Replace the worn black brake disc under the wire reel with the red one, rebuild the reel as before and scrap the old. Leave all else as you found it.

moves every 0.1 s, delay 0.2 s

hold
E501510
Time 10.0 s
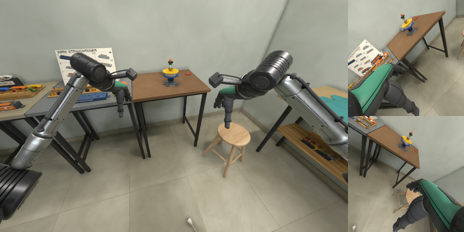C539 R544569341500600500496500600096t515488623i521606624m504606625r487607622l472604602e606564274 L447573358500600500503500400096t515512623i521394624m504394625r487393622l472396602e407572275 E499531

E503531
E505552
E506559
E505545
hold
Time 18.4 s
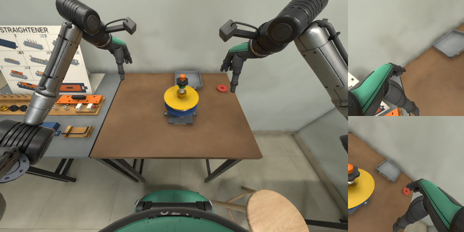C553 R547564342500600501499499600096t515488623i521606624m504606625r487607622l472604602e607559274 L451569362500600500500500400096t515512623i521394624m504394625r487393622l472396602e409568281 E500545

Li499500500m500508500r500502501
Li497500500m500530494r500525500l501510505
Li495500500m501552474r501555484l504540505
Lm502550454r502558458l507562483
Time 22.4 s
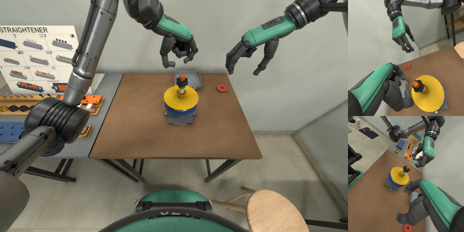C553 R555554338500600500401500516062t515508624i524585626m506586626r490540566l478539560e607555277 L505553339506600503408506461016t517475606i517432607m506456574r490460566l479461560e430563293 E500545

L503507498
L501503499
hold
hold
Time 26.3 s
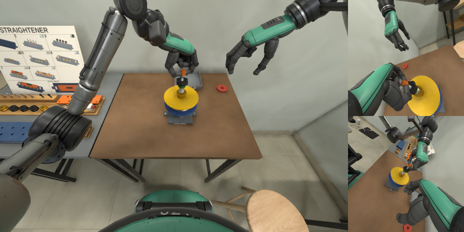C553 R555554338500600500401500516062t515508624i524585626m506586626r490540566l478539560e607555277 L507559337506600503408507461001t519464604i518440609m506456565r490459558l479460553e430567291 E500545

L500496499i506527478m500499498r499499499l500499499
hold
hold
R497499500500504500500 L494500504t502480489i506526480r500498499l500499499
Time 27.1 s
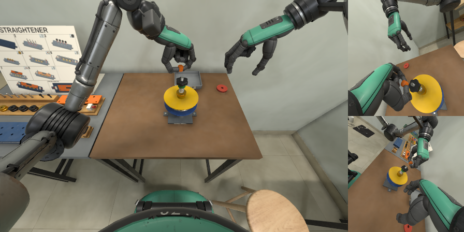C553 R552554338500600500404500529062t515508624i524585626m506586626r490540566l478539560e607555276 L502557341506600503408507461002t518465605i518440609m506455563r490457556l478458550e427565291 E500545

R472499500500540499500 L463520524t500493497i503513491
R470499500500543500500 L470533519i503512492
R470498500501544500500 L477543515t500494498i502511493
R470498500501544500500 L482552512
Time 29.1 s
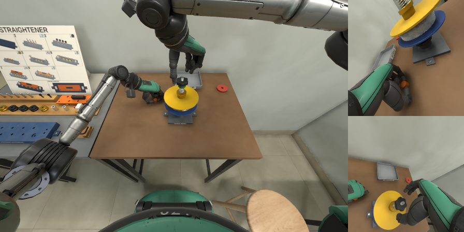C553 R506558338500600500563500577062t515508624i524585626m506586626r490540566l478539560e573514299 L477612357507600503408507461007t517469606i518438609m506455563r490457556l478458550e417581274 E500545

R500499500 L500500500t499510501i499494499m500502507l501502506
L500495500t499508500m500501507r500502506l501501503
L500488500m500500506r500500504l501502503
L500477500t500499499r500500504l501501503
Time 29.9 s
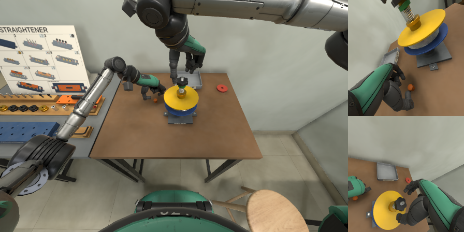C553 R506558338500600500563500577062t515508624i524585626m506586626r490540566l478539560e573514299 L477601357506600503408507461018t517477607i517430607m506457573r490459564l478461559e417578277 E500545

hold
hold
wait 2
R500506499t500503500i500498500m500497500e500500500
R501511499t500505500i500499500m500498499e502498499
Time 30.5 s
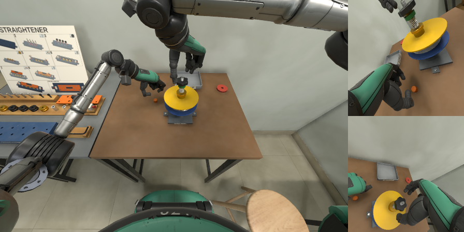C553 R506558338500600500563500577062t515508624i524585626m506586626r490540566l478539560e573514299 L477599357506600503408507461017t517476607i517430607m506457574r490459566l478461559e417578278 E500545

R501514500t500514499i500494500m500494499r500501498l501500498e501497499
R501512500t500503500i500496500m500496500r500501500l501500500e501497499
R500508500t500504500i500495500m500495500r500500501e499499500
Rt500503500i500495499m500495500l500500501
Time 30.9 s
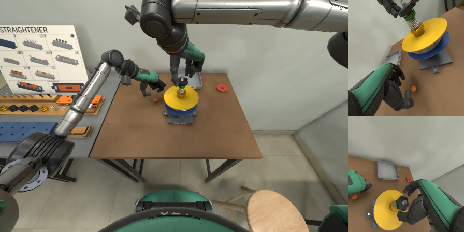C553 R506563338500600500563500577048t515518624i524580626m506580625r490541565l479539559e574513298 L477599357506600503408507461017t517476607i517430607m506457574r490459566l478461559e417578278 E500545

R500500500t500503500i500495500m500495500
Rt500499500i500495500m500495500
Rt500498500i500496500m500495500
Ri500495500m500495500
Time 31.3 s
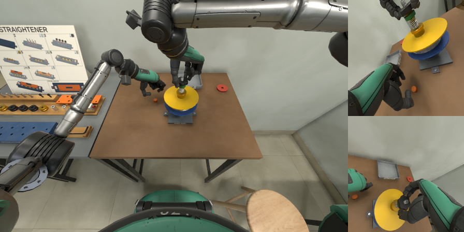C553 R507564338500600500563500577041t515518624i524574625m506574625r490540566l479539560e574513298 L477599357506600503408507461017t517476607i517430607m506457574r490459566l478461559e417577278 E500545

Ri500495500m500495500
Ri500495500m500498500
Rt500506499i500498499m500498499
Rt502523495i499491497m500491496r500500498l500500498
Rt503538488i498483494m500483493r500500497
R500499499500498500500t504540486i497480494m499481492l501500497
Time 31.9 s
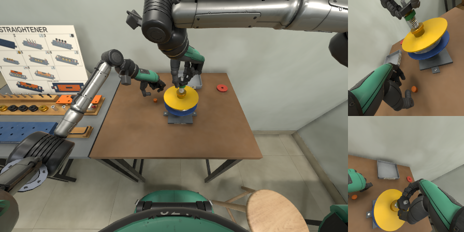C553 R507564338500600500563500577035t515519624i524569625m506570625r490540566l479539559e574513298 L477599357506600503408507461017t517476607i517430607m506457574r490459566l478461559e417577277 E500545

R500499500500487500500t504540485i497478493m499479492r500500497e510488494
R500499500500473500500t504544482i497476492m499477491r500500497l501500497
R500499500500459501500t503545480i497475491m500477490r500500497
R499500500500449501500m501479490r500500497l500500498
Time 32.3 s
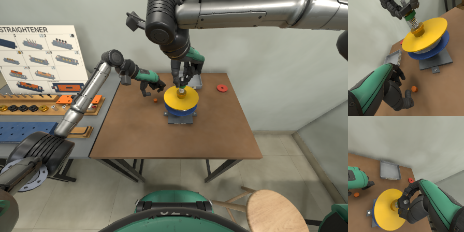C553 R507564338500600500549500587032t519521624i523569625m504568625r490540562l479539556e578511296 L477599358507600503408507461017t517476607i517430607m506457574r490459566l478461559e417578278 E500545

R498500500500444501500t496545480r500500497l500500498
R498500499500443500500
R498500499500443500500t494545480r499501498l500501498e535515481
R499500499500444501500
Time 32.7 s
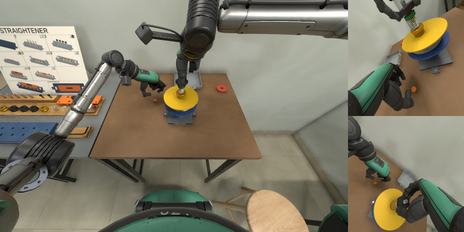C553 R506564338500600499478501597032t519521624i523569625m506568625r491540558l479539553e594516290 L477599357506600503408507461017t517476607i517430607m506457574r490459566l478461559e416578277 E500545

R500500499500446501500
R501500500500447501500i498476491m499476489r500501499l500501499
R501500501499448501500
R501500501499448501500t506544481i496477492m498475489r500502499l500501499
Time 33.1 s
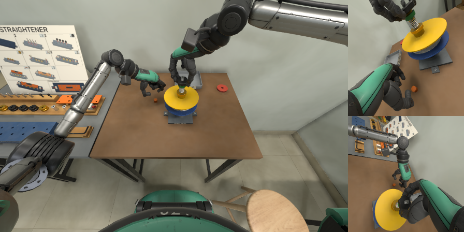C553 R506564337501600500416500555032t512522624i524568625m507570625r490541557l479541552e601523286 L477599357506600503408507461017t517476607i517430607m506457574r490459566l478461559e417578278 E500545

R501500501499452501500e479513516
R501500501500459500500
R500500501500473500500
Rt507544481
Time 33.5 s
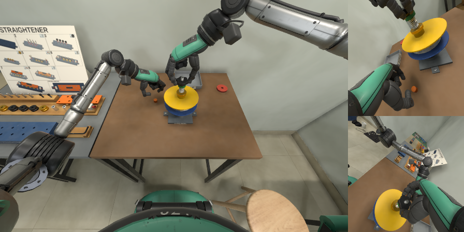C553 R506564338500600500400500492033t512522624i524568625m507570625r490542556l478542551e595529292 L477599358506600503408507461017t517476607i517430607m506457574r490459566l478461559e417578278 E500545

R500500501499497500500
hold
hold
Rt505540484i497478492m498477490
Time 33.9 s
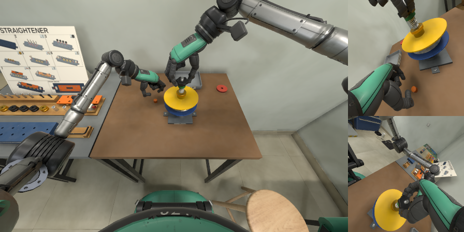C553 R506564338499600500402499481033t514522624i524569625m507570625r490542556l478542551e593530293 L477599357506600503408507461017t517476607i517430607m506457574r490459566l478461559e417578278 E500545

Rt502520495i499490497m499489496
Rt500499500i500501500m501500500
R500500501m501501500
Rt500499500i499501500m501502500
Rt500499500i499502500m500502500
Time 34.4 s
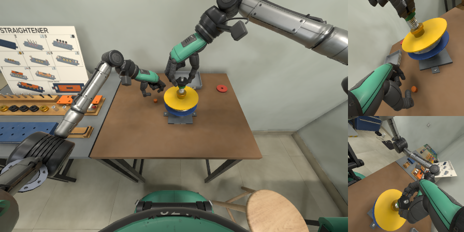C553 R506564338499600500402499481036t514520624i524570625m506571625r490542556l478542551e593530293 L477599357506600503408507461017t517476607i517430607m506457574r490459566l478461559e417578278 E500545

Rt499497500i500503500m501503500
Rt500492500i500509500m500509500r500500503l500498504
Rt500489500i500514500m500513500r500499504l500499503
Rt501490500i500512500m499512500r500498507l501498505
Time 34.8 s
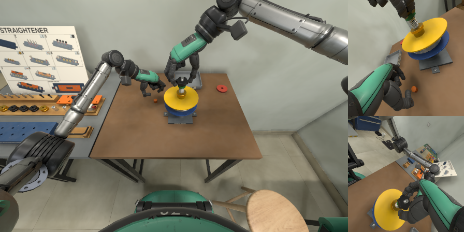C553 R506564338500600500402500481045t514515624i524575625m507576625r490542557l478541552e593530293 L477599357506600503408507461017t517476607i517430607m506457574r490459566l478461559e417578278 E500545

Rt501495500m500506500l500500503
Rr500500503l500500503
Rr500500502l500500502
R496499499r500500502
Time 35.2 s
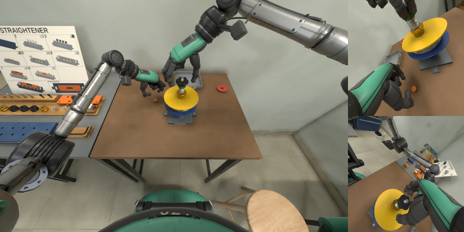C553 R506564338500600500402500481066t515507624i524587626m507587625r490541564l478540557e593530293 L477599357506600503408507461017t517476607i517430607m506457574r490459566l478461559e417578278 E500545

R489500498l501500501
R483500502500501500500r500500501l501500501
R481500509500503500500
R480499511500504500500l500499501
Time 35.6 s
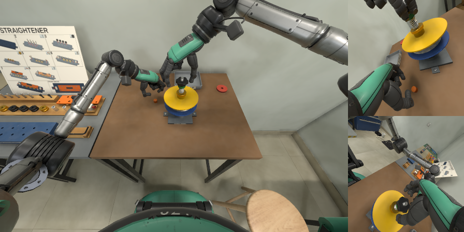C553 R502564338500600500402500482067t516505624i524587626m507587625r490541565l479540559e590530294 L477599357506600503408507461017t517476607i517430607m506457574r490459566l478461559e417578278 E500545

R478499507500505500500t498506501e485494507
R478499498500505500500t500509501
R481499490500504500500t503511501 L499499499
R488499483500504500500t507512501
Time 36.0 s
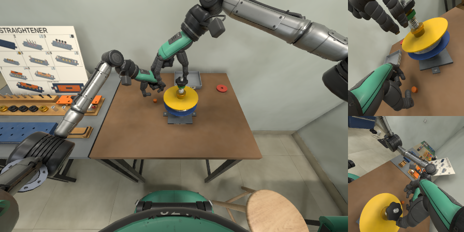C553 R495564341500600500401500488072t508500624i524587626m507587625r490541566l478539559e584528297 L477599357506600502408507461017t517476607i517430607m506457574r490459566l478461559e416578277 E500545

R497500478500505500500t512510501
R507500480500505500500t513503501
R516500485500505500500t512496501
R520501495500505500500t507491500
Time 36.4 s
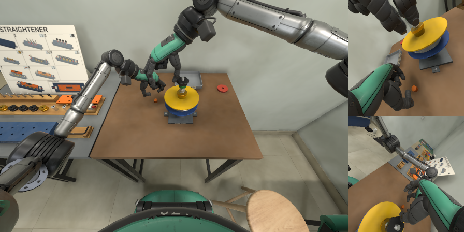C553 R493563335500600500400500493054t514518624i524587626m507587625r490541566l478539560e587527296 L477599357507600503408507461017t517476607i517430607m506457574r490459566l478461559e417578278 E500545

R522502504500505500500t503488500
R518502513500505500500t497487500
R513501519499505500500t494488500
R504500522500505500500t492491500e495497503
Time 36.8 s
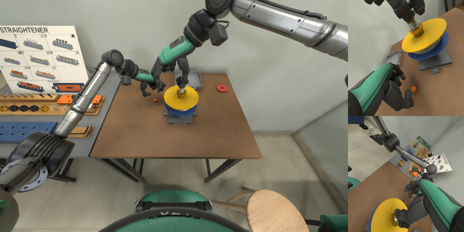C553 R499563335500600500400500500062t527510624i524587626m507587625r490541566l478539560e593528293 L477599357506600503408507461017t517476607i517430607m506457574r490459566l478461559e417578278 E500545

R495500521500504500500t491497500e489496506
R487500516500504500500t489503500e486496507
R481499509500504500500t488508500
R479500499500504500500t492510500
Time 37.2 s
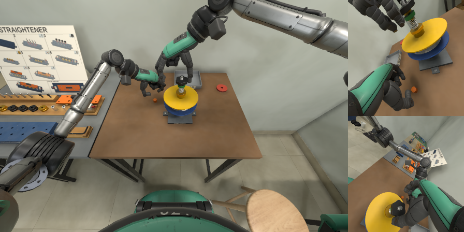C553 R499564342500600499400500507076t518496624i524587626m507587625r490541566l478539560e589527294 L476599357506600503408507461017t517476607i517430607m506457574r490459566l478461559e416578278 E500545

R481500490501504500500t499510500
R488499484501504500500t505509501
R496499479500505500500t511508502
R506500480499505500500t515502502
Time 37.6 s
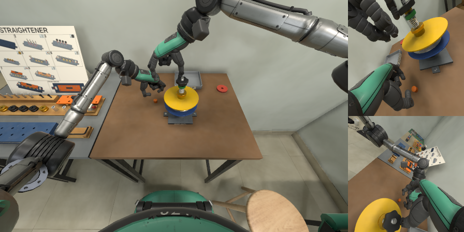C553 R492563341500600500401500512063t501509622i524587626m507587625r490541566l478539560e587525295 L477599357507600502408507461017t517476607i517430607m506457574r490459566l478461559e417578277 E500545

R515501484499505500500t516495502
R522502493500506500500t513488501
R524502503500506500500t506484500
R520502512500505500500t499483500
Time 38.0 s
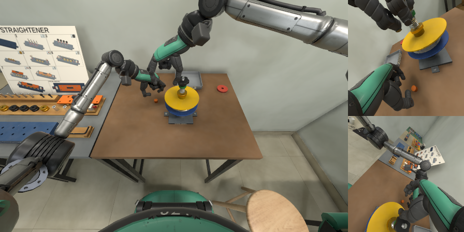C553 R496563335500600500402500518053t522519624i524587626m507587625r490541566l478539560e593525293 L477599358507600503408507461017t517476607i517430607m506457574r490459566l478461559e417578278 E500545

R514501519500504500500t495487500e503498498
R505500522500504500500t493492500
R496499521500504500500t492498500
R488500515500504500500t490503500
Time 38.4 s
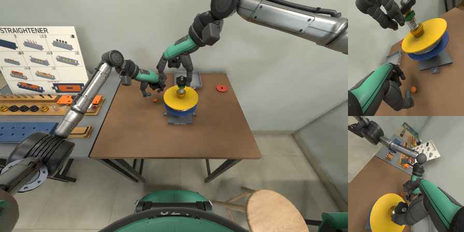C553 R501563341500600500403500525074t524498624i524587626m507587625r490541566l478539560e594525292 L477599357506600503408507461017t517476607i517430607m506457574r490459566l478461559e416578278 E500545

R482500509500504500500t490508500
R479500500500505500500t495510500
R480500491501505500500t502511500
R487499483501505500500t507509501
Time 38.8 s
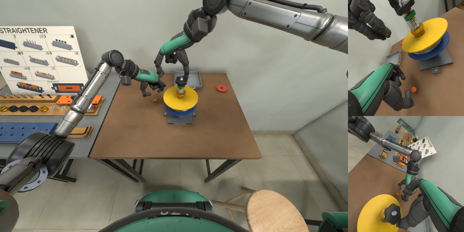C553 R496563345500600499405501530072t506500623i524587626m507587625r490541566l478539560e588524294 L477599357506600502408507461017t517476607i517430607m506457574r490459566l478461559e416578277 E500545

R495499479500505501500t513506502
R506500479499505500500t516499502
R515502483499505500500t516492502e518495489
R522502492500505500500t510486501
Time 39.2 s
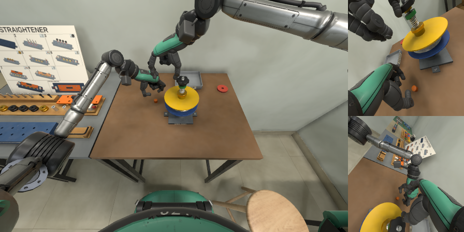C553 R493562339500600500406500535051t511521623i524587626m507587625r490541566l478539560e591522294 L477599357507600502408507461017t517476607i517430607m506457574r490459566l478461559e417578277 E500545

R524502502500505500500t503484500
R521501511500505500500t497486500
R515501518500505500500t494489500
R505500521500505500500t493494500
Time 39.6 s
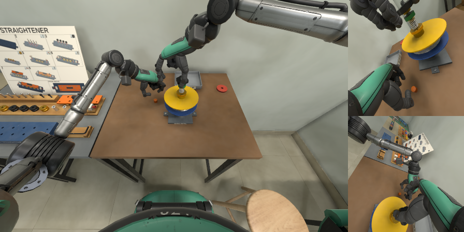C553 R500563339500600500409500542067t526505624i524587626m507587625r490541566l478539560e596522290 L477599357506600503408507461017t517476607i517430607m506457574r490459566l478461559e416578278 E500545

R496500521500504500500t492500500
R488499516500504500500t490506500
R482499510500504500500t491511500
R479500501500504500500t497512500
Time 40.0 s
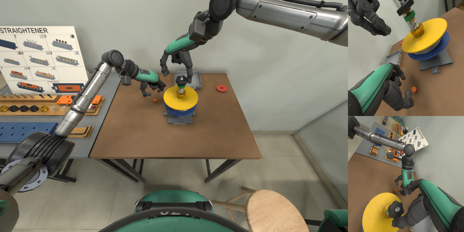C553 R500563346500600500412500547077t514495624i524587626m507587625r490541566l478539560e593522292 L476599357506600503408507461017t517476607i517430607m506457574r490459566l478461559e416578278 E500545

R480499492500505500500t504511501
R487499484501505500500t509508501e499491499
R495500478500505500500t514504501
R506501479500505500500t515496501
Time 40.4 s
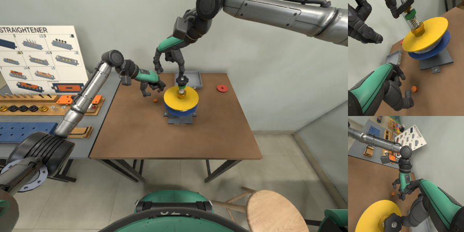C553 R494562345500600500415500552058t504514623i524587626m507587625r490541566l478539560e589520293 L477599357506600502408507461017t517476607i517430607m506457574r490459566l478461559e417578277 E500545

R515502483500506500500t513489502
R522502492500506500500t506485501
R524501501500505500500t499486500
R520501511500504500500t495491500
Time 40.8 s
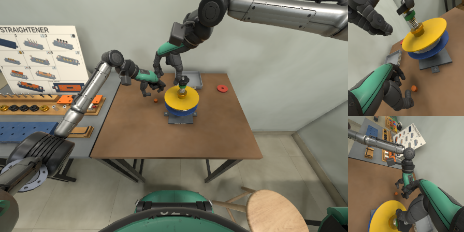C553 R497563339500600500419500558061t524511624i524587626m507587625r490541566l478539560e595519291 L477599357507600503408507461017t517476607i517430607m506457574r490459566l478461559e417578278 E500545

R514501517500504500500t494496500
R505500520500504500500t493501500
R497500520500505500500t493506500
R488500515500505500500t496507500e485496509
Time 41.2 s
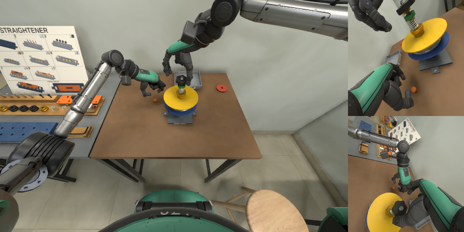C553 R503563345500600500422500563074t517498624i524587626m507587625r490541566l478539560e596519289 L477599357506600503408507461017t517476607i517430607m506457574r490459566l478461559e416578278 E500545

R482500509500504500500t501508501e483493509
R481499500500504500500t505507501
R482499491500505500500t509506501
R489501483500505500500t510501501
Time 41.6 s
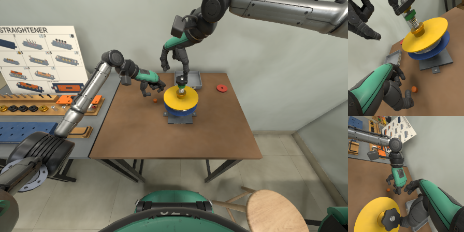C553 R498562349500600500426500567063t508509624i524587626m507587625r490541566l478539560e590518292 L477599357506600503408507461017t517476607i517430607m506457574r490459566l478461559e417578277 E500545

R497500479500505500500t509494501
R508501481500505500500t506491500
R515501486500505500500t501488500
R520501493500505500500t496490500
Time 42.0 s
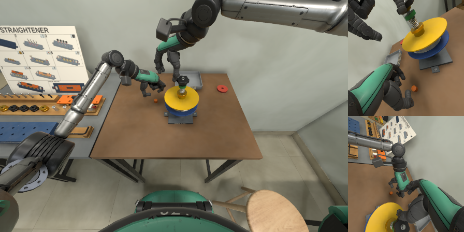C553 R495562343500600500430500572059t522513625i524587626m507587625r490541566l478539560e592516292 L477599357507600503408507461017t517476607i517430607m506457574r490459566l478461559e417578278 E500545

R522500501500505500500t494493500
R517500504t492498500
Rt492502500
R502500501t494504500
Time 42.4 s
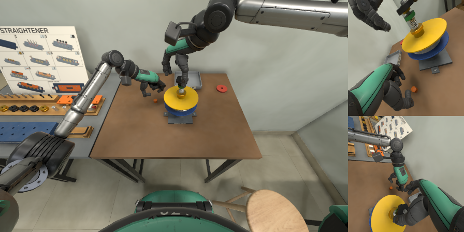C553 R502562342500600500435500576072t518500624i524587626m507587625r490541566l478539560e597517289 L477599357506600503408507461017t517476607i517430607m506457574r490459566l478461559e416578278 E500545

Rt497506500
Rt499507500
Rt500508500
Rt501508500
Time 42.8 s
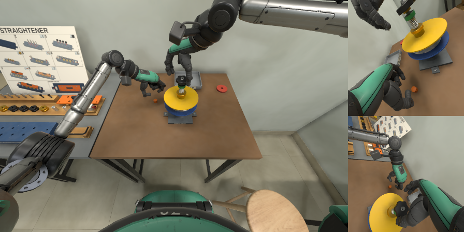C553 R503563342500600500435500576071t513501624i524587626m507587625r490541566l478539560e597517289 L477599357506600503408507461017t517476607i517430607m506457574r490459566l478461559e417578278 E500545

Rt501509500
Rt502509500
R500500499t502504501i500496500m499496500
R503500495t502508501i500498500m499498500
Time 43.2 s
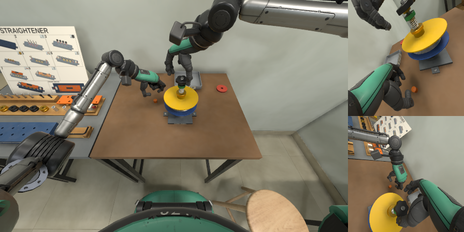C553 R503563342500600500435500576070t513503624i524587626m507587625r490541566l478539560e597517289 L477599357506600503408507461017t517476607i517430607m506457574r490459566l478461559e416578278 E500545

R506500492t502512501i500496500m500496500r500500498l501501498
R508500490t502516500i499495500m500495499r500500497
R507500492t501509500i499497500m500497499r500500497l501500497
R504500495t501507499i500498500m500497499r500500497l500500497
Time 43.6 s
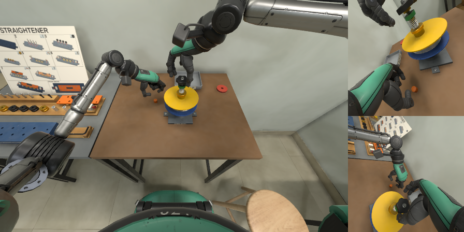C553 R505563339500600500435500576054t515513625i524582626m506582625r490541564l479540558e600517286 L477599357507600503408507461017t517476607i517430607m506457574r490459566l478461559e417578278 E500545

Rt500511498i500491499m500491499r500500497
Rt500511498m500491499r500500497l500500498
Rt499497500i500498500m500499501r500500505l500500504
Rm500498502
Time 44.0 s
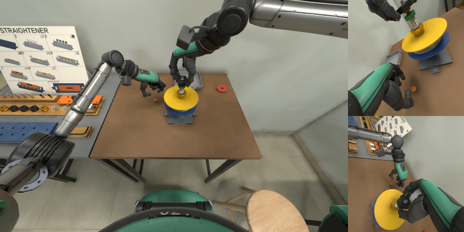C553 R506563338500600500435500576037t515522624i523574625m506574624r490540560l479539555e601517286 L477599357506600503408507461017t517476607i517430607m506457574r490459566l478461559e417578278 E500545

Rt500502500i500499500m500500501r500500504
Rt501510499i500495499m500496499r500500498l500500499
Rt501515498i500492499m500495498l501500497
Rr500500497
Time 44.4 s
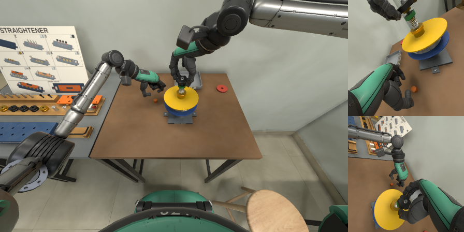C553 R506563338500600500435500576037t515521624i523574625m506573625r490540565l479539559e601517286 L477599357506600503408507461017t517476607i517430607m506457574r490459566l478461559e417578278 E500545

R500500500500495500500t501513497i499493499m500494498r500500497l501501498
R500500501500485500500m500494499r500500497l500500498e502502499
R500500500500473500500t501513497r500500497l500500498
R500499500500463500500r500500497l500500498
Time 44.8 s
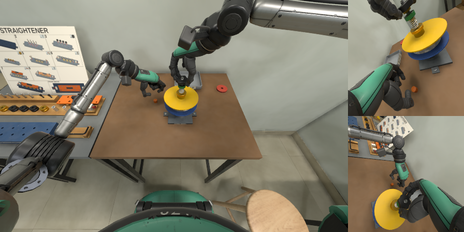C553 R506563338500600500428500570035t515523624i524573625m506572625r491540561l479540555e601518285 L477599357506600503408507461017t517476607i517430607m506457574r490459566l478461559e417578278 E500545

R500499500500456500500
R500500500500454501500r499501498l500501498
R499500500500456501500
R499500500500463501500e481509514
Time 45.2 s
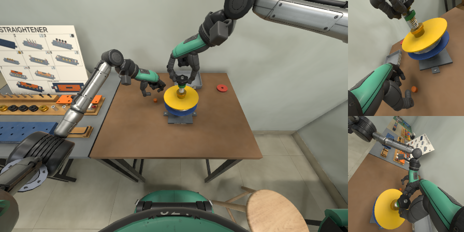C553 R507562338500600500402500520035t515523624i523573625m506572625r490540558l479540553e599524288 L477599357506600503408507461017t517476607i517430607m506457574r490459566l478461559e416578278 E500545

R499497500500474500500r500501499l500501499
R500493499500487500500
R500488499
R500483499r500501499
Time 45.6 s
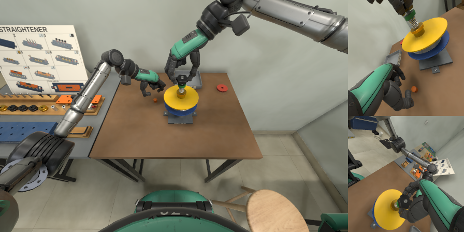C553 R506561337500600500402500482035t515523624i523573625m506572625r490541557l478542551e593526292 L477599357506600503408507461017t517476607i517430607m506457574r490459566l478461559e417577277 E500545

R500481500
R500481500
R500485500
hold
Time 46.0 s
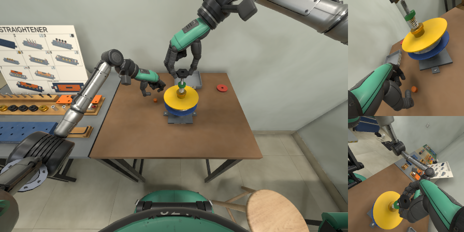C553 R506554338500600500402500482035t515523624i523573625m506572625r490542556l478542551e592524293 L477599357506600503408507461017t517476607i517430607m506457574r490459566l478461559e417577278 E500545

hold
hold
R506500497 L500492500t499504500i499496500
R515501494 L500483500
R529501488e524500484 L500467500
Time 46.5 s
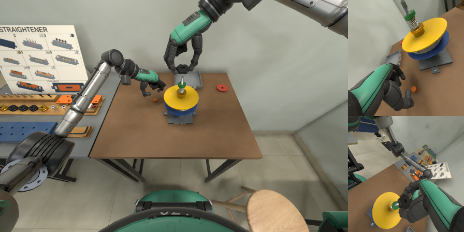C553 R507553337500600500402500482035t515523624i523573625m506572625r490542556l478542551e592523293 L477598357506600502408507461017t517476607i517430607m506457574r490459566l478461559e417577278 E500545

R539504483 L501456499
R543510480 L501445500
R541521481 L502444499
R533532486 L505445497499501500500
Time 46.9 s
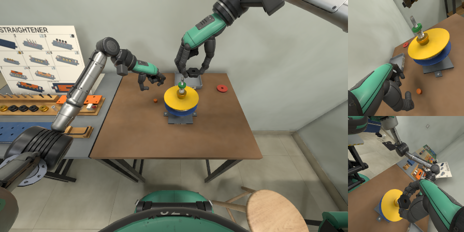C553 R519554333500600500402500482035t515523624i523573625m506572625r490542556l478542551e604526284 L477585357506600503408507461023t516480607i516426607m506457574r490459566l478461559e417572282 E500545

R526543489e520514479 L510452493498502500500
R521553491e516515481 L519463486496503500500
R520558491e513517483 L529474478494504500500
R520559491e512517482 L538484472492505501500
